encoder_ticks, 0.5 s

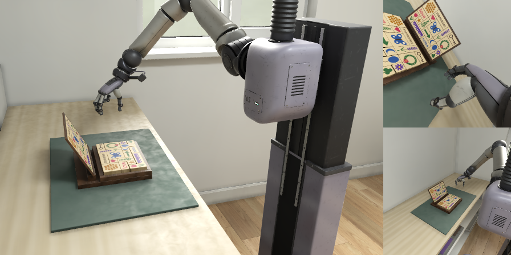R joints 163 48 -37 101 31 -20 -95, 417 -451 135, 0 0 -100, 99 16 0, 60, tips 13 3 105, 20 76 105, 5 75 105, -8 34 55. Torso joints 740. Base. Camera 702 812 580, -41 -84 -37, -90 43 3
3907,2599,1626,3193,2401,1818,965,60,13,3,105,20,76,105,5,75,105,-8,34,55,740,0,0,2048

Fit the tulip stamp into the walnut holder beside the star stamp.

done
